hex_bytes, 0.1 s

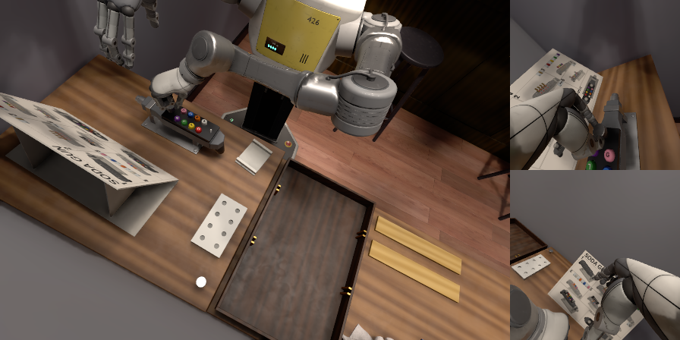R -151 392 448, 0 100 0, -35 0 -94, 104, tips 9 -10 133, 25 112 135, 7 113 135, -11 113 131. L -124 633 484, 0 100 -1, 99 0 17, 8, tips 16 -34 133, 16 -67 135, 7 -49 68, -11 -47 60. Base. Camera 766, 17 89 42, 98 -19 0

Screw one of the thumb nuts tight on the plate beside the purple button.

8048088038008008000008008008008008008008008008008008008007FB7FE80280A803959FFF80080080080480D7F3800800800800800800800800800
